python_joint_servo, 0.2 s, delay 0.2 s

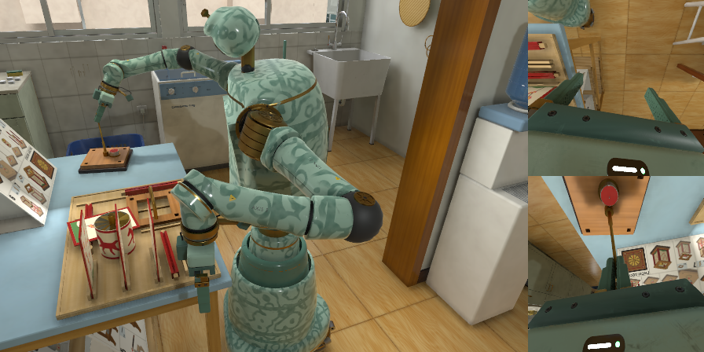R joints 119 55 -123 65 -83 59 151, 663 -457 202, 46 12 -88, -28 96 -1, 5. L joints 119 122 -101 134 129 -123 55, 239 486 176, 1 -1 -100, 0 100 -1, 110. Torso joints 268. Base. Camera 208 1031 717, -14 -87 -48, -99 15 2
right.servo_j([2.069, 0.955, -2.143, 1.132, -1.440, 1.027, 2.632])
right.gripper.move(0.005)
left.servo_j([2.079, 2.129, -1.771, 2.337, 2.258, -2.154, 0.968])
left.gripper.move(0.110)
torso.move(0.268)
base.move(0.000, 0.000, 0.000)

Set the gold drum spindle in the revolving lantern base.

right.servo_j([2.045, 0.956, -2.138, 1.132, -1.436, 1.002, 2.637])
right.gripper.move(0.000)
